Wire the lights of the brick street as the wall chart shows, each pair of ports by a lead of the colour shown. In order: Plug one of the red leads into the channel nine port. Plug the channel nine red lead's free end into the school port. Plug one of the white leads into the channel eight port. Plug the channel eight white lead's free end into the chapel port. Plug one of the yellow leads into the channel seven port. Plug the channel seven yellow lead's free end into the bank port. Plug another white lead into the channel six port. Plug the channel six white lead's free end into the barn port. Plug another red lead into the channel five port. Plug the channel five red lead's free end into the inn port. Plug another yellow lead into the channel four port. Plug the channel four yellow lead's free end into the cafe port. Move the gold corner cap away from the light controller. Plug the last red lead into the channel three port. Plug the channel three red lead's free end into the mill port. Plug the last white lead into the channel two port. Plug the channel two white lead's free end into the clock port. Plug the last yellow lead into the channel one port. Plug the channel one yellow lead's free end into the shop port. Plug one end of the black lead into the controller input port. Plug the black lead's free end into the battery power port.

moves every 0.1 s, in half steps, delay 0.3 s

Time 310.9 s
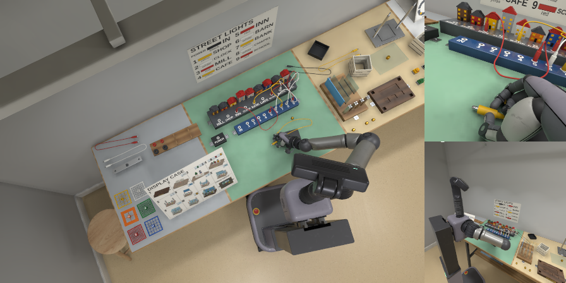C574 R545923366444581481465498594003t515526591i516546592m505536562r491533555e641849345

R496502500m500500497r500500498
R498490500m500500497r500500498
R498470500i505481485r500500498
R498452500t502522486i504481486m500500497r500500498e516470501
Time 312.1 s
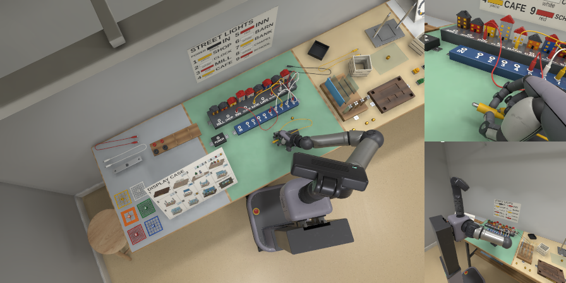C574 R546915366445581479465500594001t515528591i517546593m505537553r491535547e643844345

R498498502500498498500
R496494506502494494500
R491490512509488486500
R489484522515478477500
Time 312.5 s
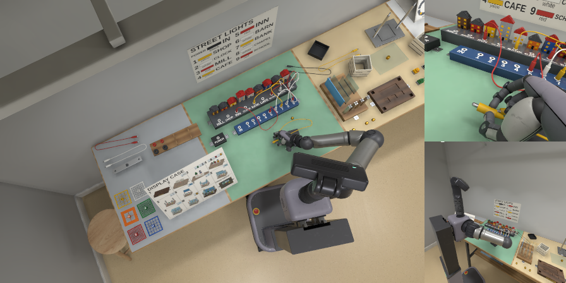C574 R546914366445581479465500594001t515528592i517546593m505537552r491535547e643843345

R487480529520472467500
R484476537526466459500
R484476543532464455500t502512493m500501500r500501500
R484478543538462456500
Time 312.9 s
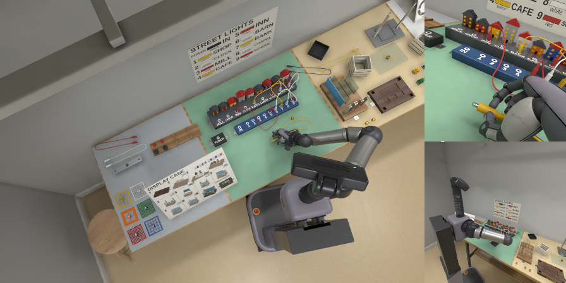C574 R545913368453586479457499590001t515528592i517546593m505537552r491535547e641840349

R482480543542462458500e428436537
R482482543544464460500
R482482543548464462500
R482484541550464464500
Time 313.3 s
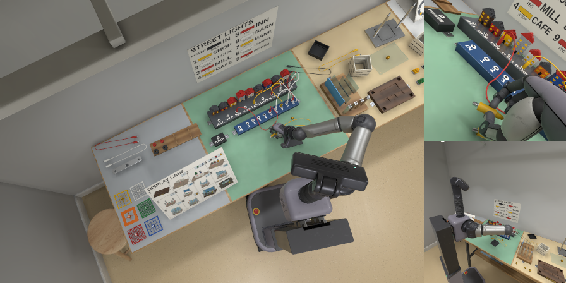C574 R543910375479597490439495579002t515528591i517546593m505538552r491536547e630827358

R482486541554466466500
R482488539555466471500
R482488539559468473500
R482490541561468477500e468512509
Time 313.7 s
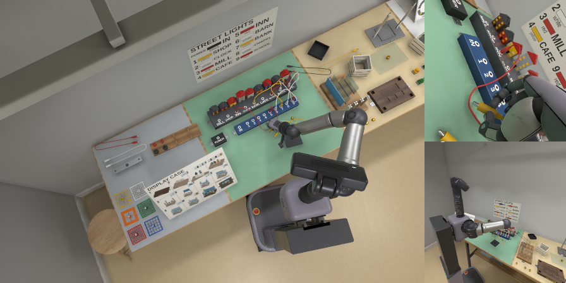C574 R541907384499599514422490562002t516528591i517546593m505538552r491536547e619819362

R482492541563470481500e476524507
R482494539563470483500e476528507
R482496541563472487500t502514493i501487491e480536505
R482498543558474491500t502512494i501489493
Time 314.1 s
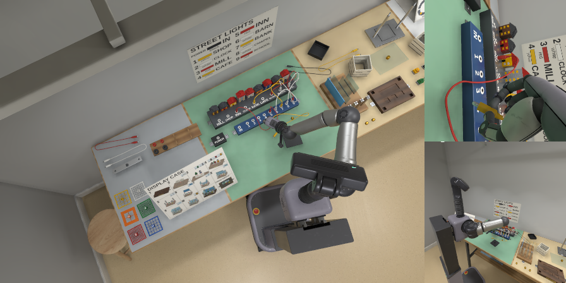C574 R538905392508588547411485542002t516528591i517546593m505538552r491536547e611817364

R482500545548480494500
R482500545534486498500
R484504537520492499500
R489504528510496498500
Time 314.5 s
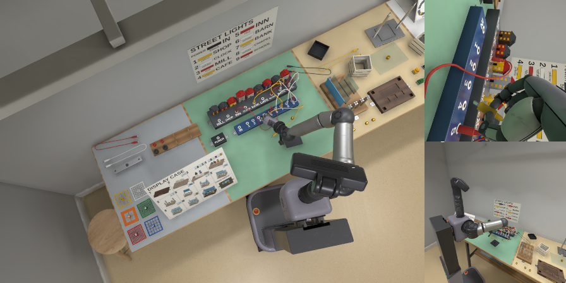C574 R535904400503566575404480521002t516528591i515546593m505538552r491536547e608823364

R493504516
hold
R498500502
hold
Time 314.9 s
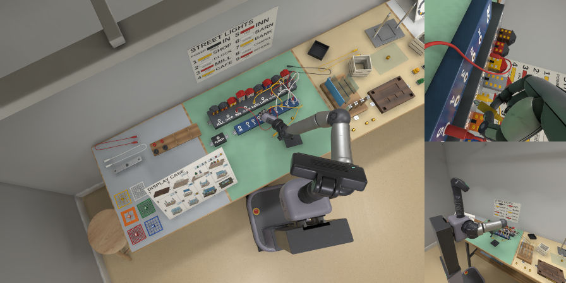C574 R533905406500556583403479514002t516528591i515546593m505538552r491536547e605826365

hold
R500506500504500498500
R504514500508502496500
R504522498508502496500
R504524498508502496500
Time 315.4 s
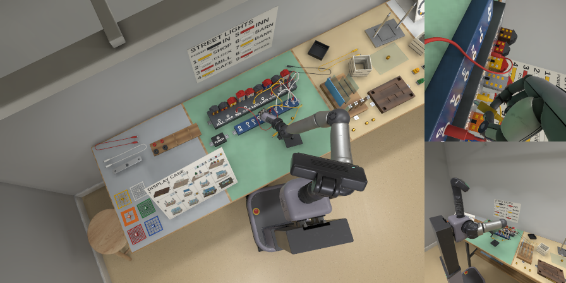C574 R533905407500556583403479514002t516528591i515546593m505538552r491536547e604827365

R502524498
R500520498
R500514500
R498510498
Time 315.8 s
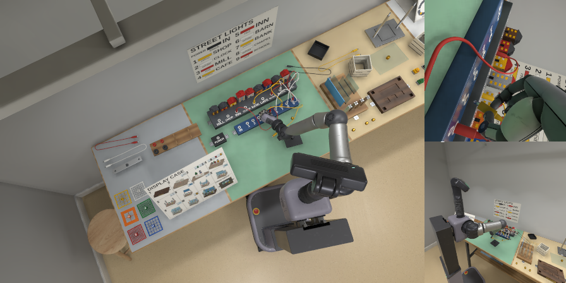C574 R534908407502552585403480514002t516528591i515546593m505538552r491536547e603829365

R498506498
Rt501513493i503488492
Rt501515491i503486490
Rt502517490i504484489
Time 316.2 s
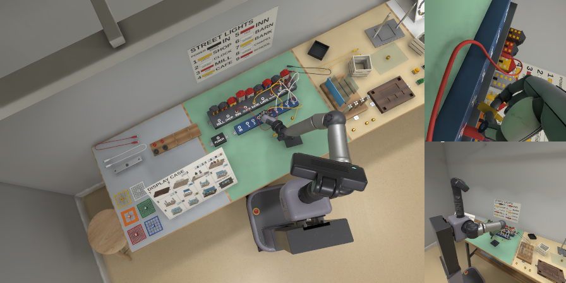C574 R534911407502552586403481514002t516528591i515546593m505538552r491536547e602832365

Rt502519488i504483487
Rt502521487i505481485
Rt502523485i505480483
R500506498498500498500
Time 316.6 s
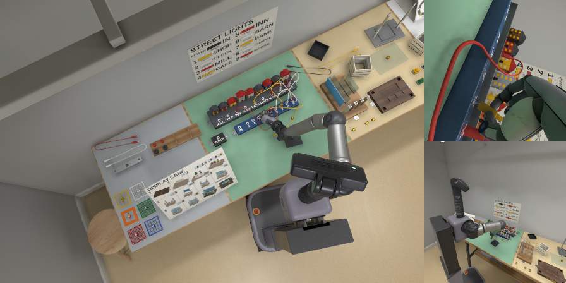C574 R534911407502552586403480514002t516528591i515546593m505538552r491536547e602832365

R498506498
R494508496
R490510496
R488512493
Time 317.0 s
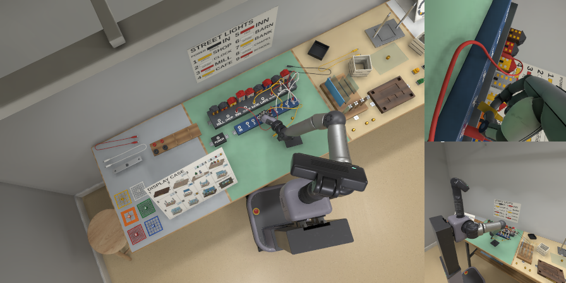C574 R534911407502552586403481514001t516528591i515546593m505538552r491536547e602832365

R488516493
R492518496498500502500
R494518498
R496520498498498504500
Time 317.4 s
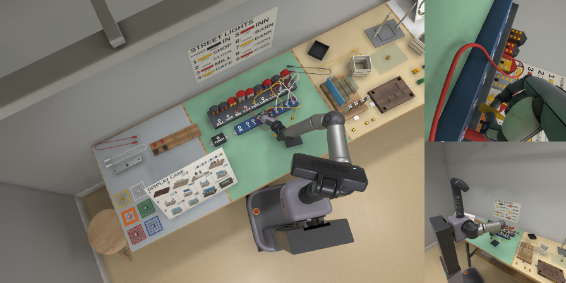C574 R533911407503552586403481514001t514529591i515547593m505538552r491536547e601832365

R496522498
R496522500498500502500
R496520500500500502500
R498516500
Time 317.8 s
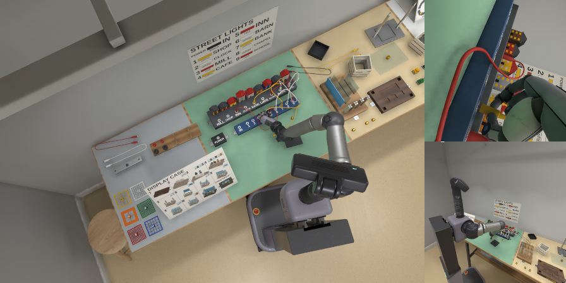C574 R533912407502552586403479514001t511529591i515547593m505538552r491536547e600834365

R498518500t508521486i505478481
hold
hold
Rt507521486i505478482
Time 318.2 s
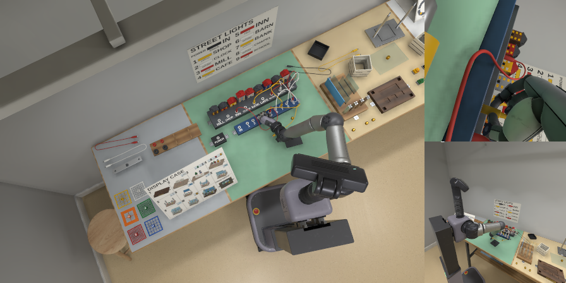C574 R533914407501551586403478514001t511530590i515547593m505538552r491536547e600835364

hold
hold
R498508500498500500500
R500500500500500500500
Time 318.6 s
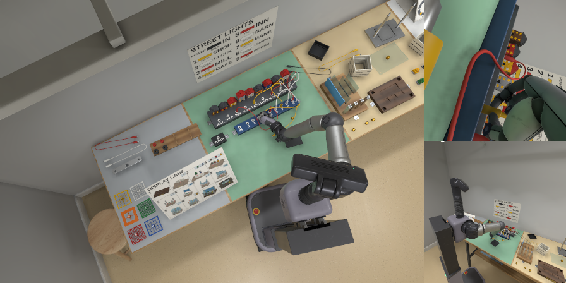C574 R532914407501551586403478514000t510530590i515547593m505538552r491536547e600835364

R500496500
R500494500
R498492500
R498492500
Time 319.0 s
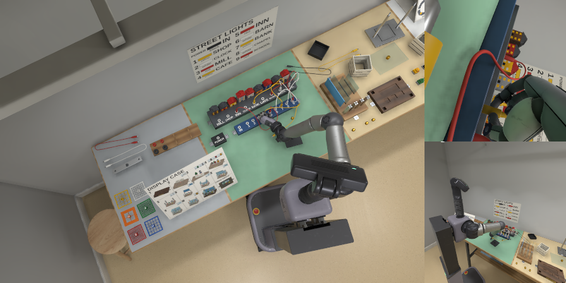C574 R532914407501551586404478514000t511530590i515547593m505538552r491536547e600835364

hold
R498494500
hold
hold
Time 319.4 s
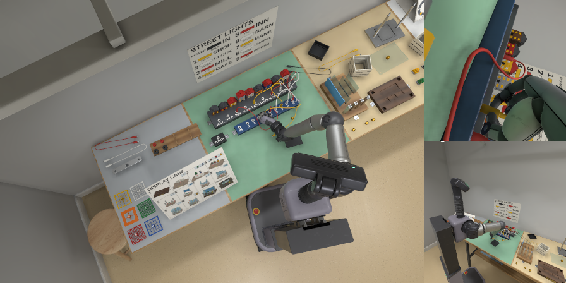C574 R533913407501551586403478514001t512529591i516547593m505538552r491536547e600834365

hold
hold
hold
R496498498t502512493i502488492
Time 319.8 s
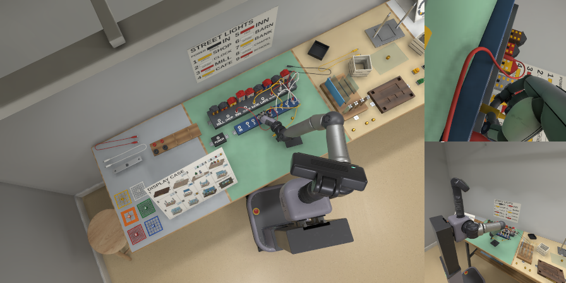C574 R533913407501551586403478514001t513529591i516547593m505538552r491536547e600834365

Rt499500500i500499500
R498500498t500498500i500501500
R498500498t500497500i499503500
R500496496t500496500i499504500e506498500
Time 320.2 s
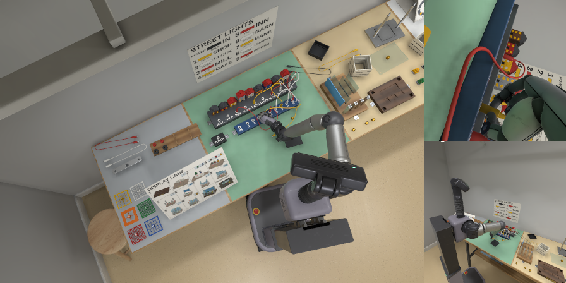C574 R533913407501551586403478514001t513529591i516547593m505538552r491536547e600834365

R498488492498500500500t501493500i499510499m500499502r500499502e510492500
R497476482494498502500t501495500i499508499m500500505r500498505e518482501
R495464472490498502500t501499499i499504498m500500505r500498506
R492448454484496503500m500500505r500499505
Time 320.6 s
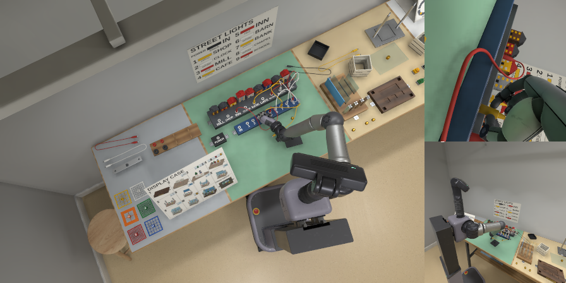C574 R532913407501551586403478514007t513525591i515550593m505538552r491536547e600834365

R491434442478494503500m500500504r500499504
R489422431472492505500t501501500m500499504
R489418431470492505500
R491428444476494503500e529432489
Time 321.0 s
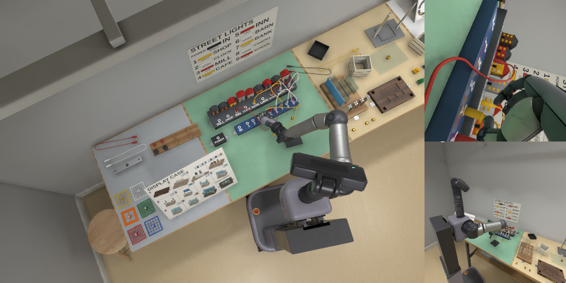C574 R532908403499555583404478514012t514522590i514556592m505538558r491534553e603830365

R492446460482496501500m500500501
R495468478
R496484490
hold
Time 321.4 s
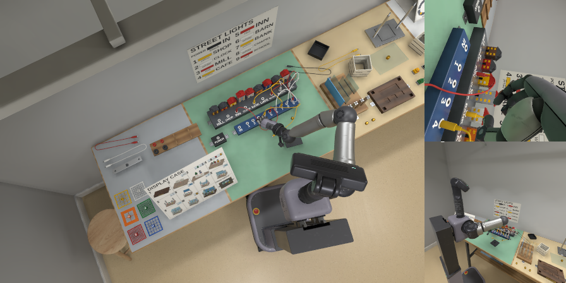C574 R530895392495568573403478514011t515523590i514556591m505537562r491533555e608817364

hold
hold
R502500498494502502500
R506502498486504501500
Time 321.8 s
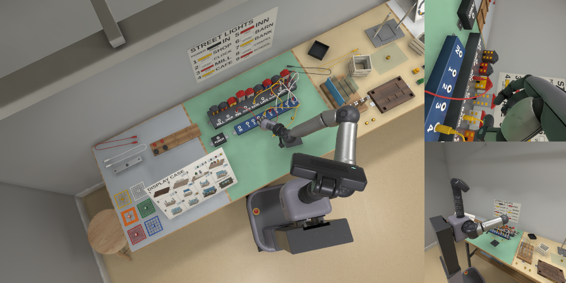C574 R530892390494571570403478514010t515523590i514556591m505537562r491533555e609813363

R514508499474508503500
R520512497462512502500
R528518497450518504500
R532518495442520507500
R534520496437524511500
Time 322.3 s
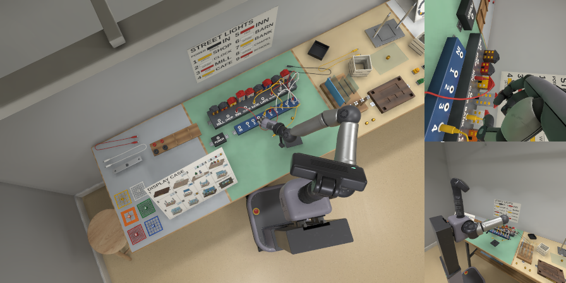C574 R531893389495575566404479517010t515523590i514556591m505537562r491533555e611812363

R534520496437524513500
R536520496439526517500
R536522496441526519500
R536522496443528521500
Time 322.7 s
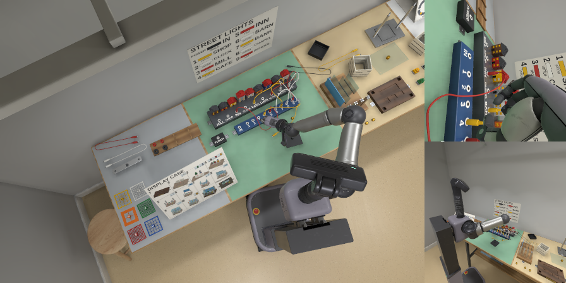C574 R536897388498592540407483533010t515523590i514556591m505537562r491533555e614809361

R536522496445528523500
R536522494447530526500
R538524496449530530500
R538524494450532532500
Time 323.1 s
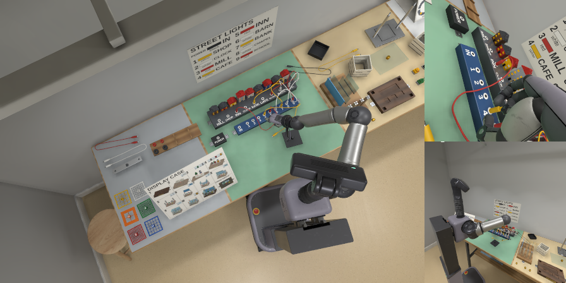C574 R542901387492599507415489552010t515523590i514556591m505537562r491533555e619809360

R538524494454532532500
R538524494461530530500
R540524494467526528500
R538524494477520523500
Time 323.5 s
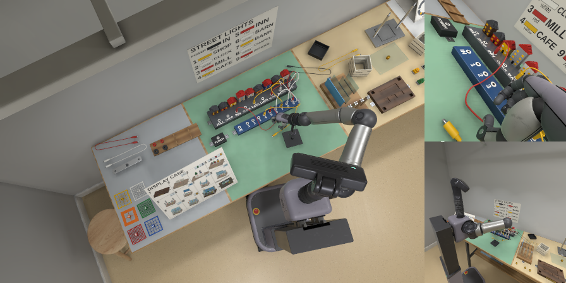C574 R548905385475595480427495568010t515523590i514556591m505537562r491533555e626814358

R534520494485514515500
R526516495492508508500
R518512495
hold
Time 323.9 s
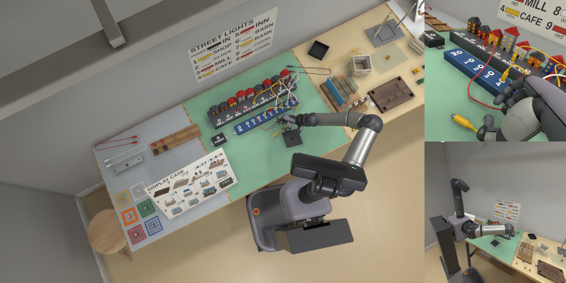C574 R554908384456584467439499579010t515523590i514556591m505537562r491533555e635822355

hold
hold
hold
R490508498500498500500
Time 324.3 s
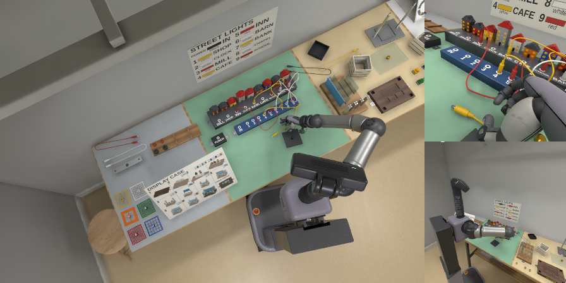C574 R558911383452581465442500581010t515523590i514556591m505537562r491533555e638825353

R480520493
R465538486500496500500
R453548480500496500500
R453548478
R459542478502498500500
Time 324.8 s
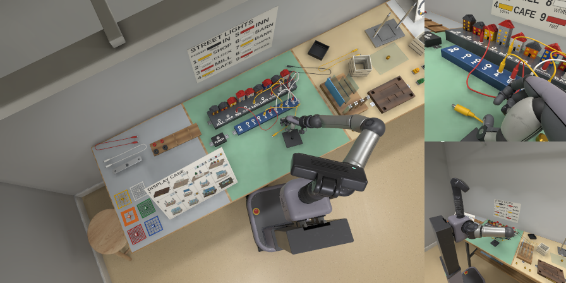C574 R557912383452581465441500581011t515523590i514556591m505537562r491533555e638826353

R473534483
R483528487
R488520491
R492514496
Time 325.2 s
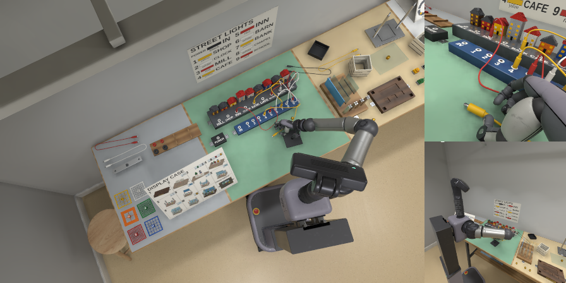C574 R550920380453581464439500579011t515523590i514556591m505537562r491533555e634835355

hold
R498504498
hold
Rt500504500i501496500
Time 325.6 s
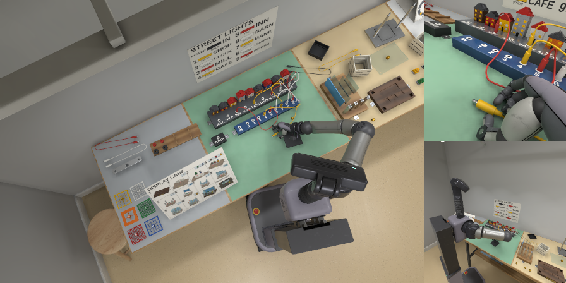C574 R548924378453581465439500579011t515523590i514556591m505537562r491533555e634840354

hold
Ri501495500
Rt499503500i500495500
Ri500495500
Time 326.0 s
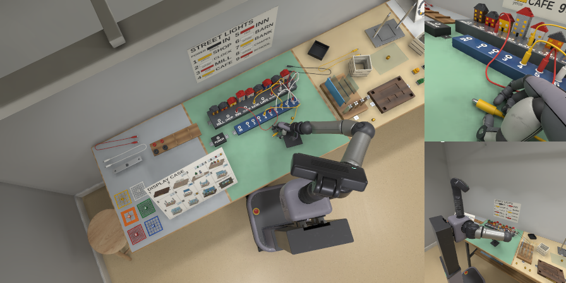C574 R547924378453581465439499579010t515524590i515555591m505537562r491533555e634840354

Ri500495500
Rt500501499i501497499
Rt501511494i503489493m500500498r500501498
Rt502519489i504482487m500500497r500500497
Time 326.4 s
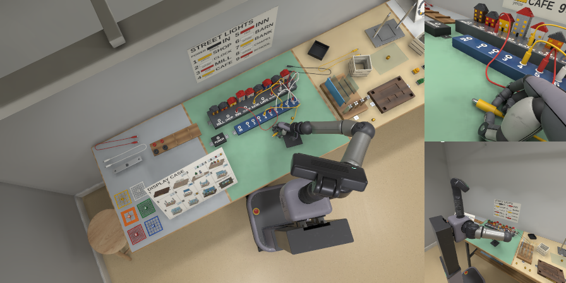C574 R547924378453581465439499579003t515527591i515549592m506537562r491533555e634840354

Rt503521487i505481486
Rm500500497r500500498
R500494496r500500498
R500484496m500500497r500500498
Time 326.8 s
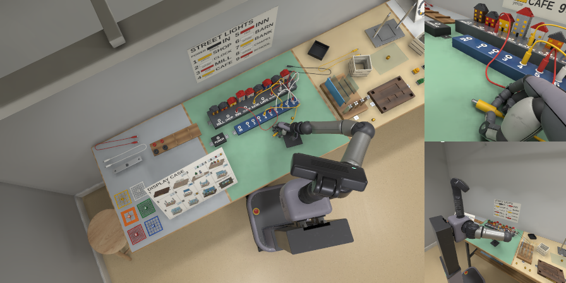C574 R547924379453581465439499579001t515528590i516547591m506537560r491534554e634840354

R500464498r500500498
R498450498t502517490i504484489m500500497r500500498
R498448498t501512493i503488492r500501498
R498460498t501509495i502490494m500500498r500501498
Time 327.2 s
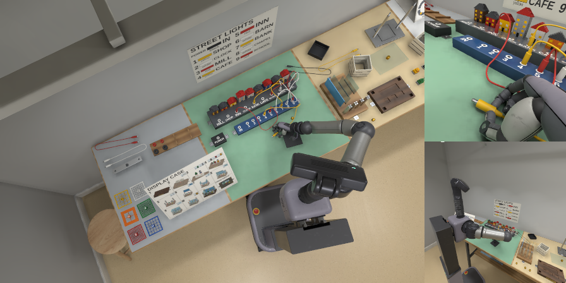C574 R547923378453581465439499579000t515529590i515547591m506537557r491534551e634839354

R500476498m500500498r500501498
Rm500501498r500501498
hold
R498498498
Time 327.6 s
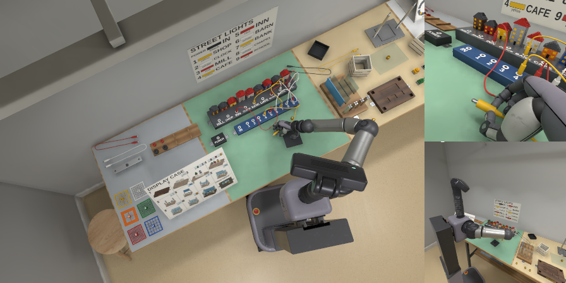C574 R547916378453581465439499580000t515529590i515547591m506537555r491534549e635833354

hold
hold
R496494504502494498500
R494488510506488492500
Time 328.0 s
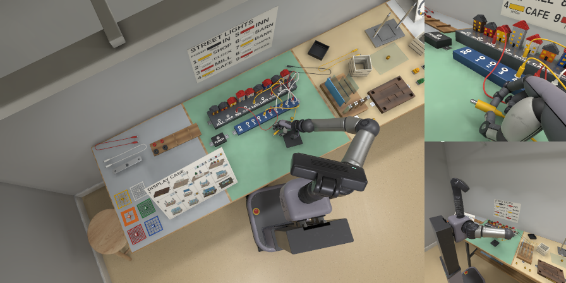C574 R548914378453581465439500579001t515528590i517547592m506538553r491535547e635832354

R489478522515478485500
R485472531521470479500
R482466543529462473500
R482462549535456472500e401406527
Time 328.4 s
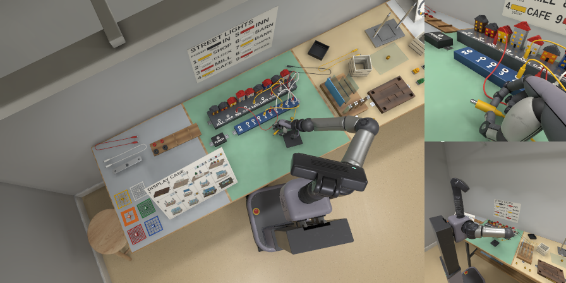C574 R547914379455582464437499578002t515528590i517547592m506538553r491536547e634830356

R482462553541452472500
R482462553545452476500
R480464551549452478500
R480466551551452482500
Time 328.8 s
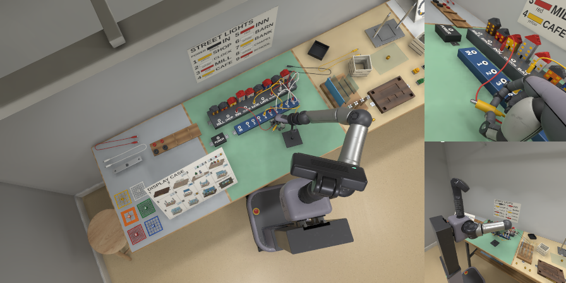C574 R546910384470590468425498566002t515528590i517547592m506538553r491536547e621817361

R480466551553452486500
R480468551554454491500
R480470549556456497500t502511495i500489494r500501500
R482472549558456501500t503513493i501487492
